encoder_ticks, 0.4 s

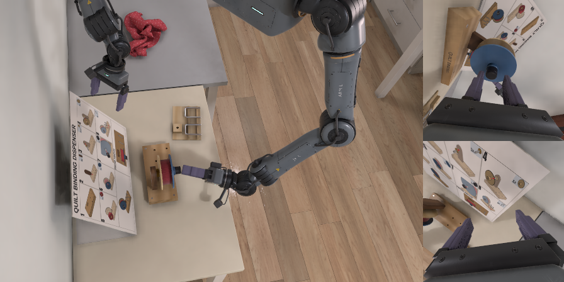R joints 77 55 -113 121 -51 -42 -42, 409 -241 225, 37 0 -93, 12 -99 5, 94. L joints 7 32 -62 64 11 53 -39, 392 92 115, 50 -86 7, 28 24 93, 42. Torso joints 711. Base. Camera 836 432 1299, -43 -25 -87, -63 77 9
2928,2672,765,3429,1465,1575,1570,94,2132,2412,1339,2781,2170,2649,1599,42,711,0,0,2048

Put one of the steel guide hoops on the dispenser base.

2857,2615,793,3404,1458,1634,1750,64,2105,2546,1347,2998,2152,2361,1611,42,711,0,0,2048
